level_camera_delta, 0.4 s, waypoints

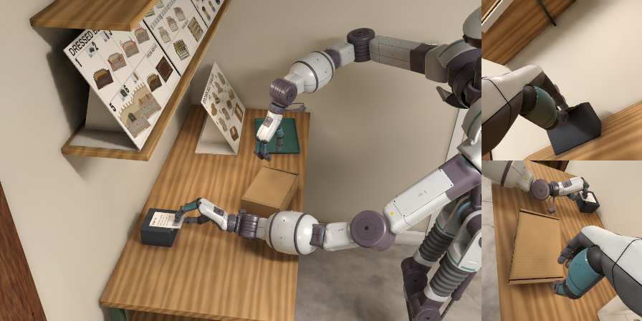R 121 1150 1720, 17 97 15, -75 22 -62, 40, tips 21 28 153, 30 88 155, 6 88 154. L -219 1228 1415, -90 42 6, 42 91 -3, 0, tips 22 -48 152, 30 -66 155, 5 -67 155. Base. Camera 2149, 0 57 82, 100 0 0

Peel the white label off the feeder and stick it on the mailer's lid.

R500501500500500500499t500500500i500500500m500500500 L500480500500500499500t501491497i500508497m500505498 B500500500
